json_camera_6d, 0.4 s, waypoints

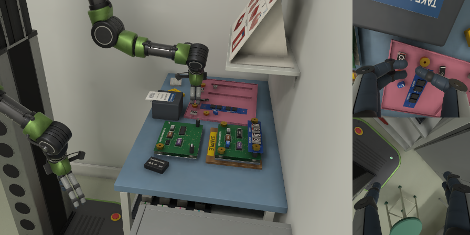R -344 252 1096, 22 91 34, 60 15 -79, 126, tips 0 -75 146, 12 74 147, -12 74 147. L 78 -66 1396, -1 86 51, 4 -51 86, 13, tips 0 16 130, 12 -15 130, -12 -14 130. Base. Camera 1503, 2 -86 -51
{"right": {"position": [-0.344, 0.252, 1.096], "rotation": [0.770, -0.378, 0.514, 0.599, 0.152, -0.786], "gripper": 0.126, "thumb": [0.000, -0.075, 0.146], "index": [0.012, 0.074, 0.147], "middle": [-0.012, 0.074, 0.147]}, "left": {"position": [0.078, -0.066, 1.396], "rotation": [-0.999, -0.033, 0.029, 0.042, -0.507, 0.861], "gripper": 0.013, "thumb": [0.000, 0.016, 0.130], "index": [0.012, -0.015, 0.130], "middle": [-0.012, -0.014, 0.130]}, "base": [0.000, 0.000, 0.000]}

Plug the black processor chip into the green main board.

{"right": {"position": [-0.344, 0.252, 1.097], "rotation": [0.770, -0.378, 0.513, 0.599, 0.153, -0.786], "gripper": 0.126, "thumb": [0.000, -0.075, 0.146], "index": [0.012, 0.074, 0.147], "middle": [-0.012, 0.074, 0.147]}, "left": {"position": [0.119, -0.092, 1.488], "rotation": [-0.986, 0.071, -0.148, -0.164, -0.509, 0.845], "gripper": 0.014, "thumb": [0.000, 0.016, 0.130], "index": [0.012, -0.015, 0.130], "middle": [-0.012, -0.015, 0.130]}, "base": [0.000, 0.000, 0.000]}
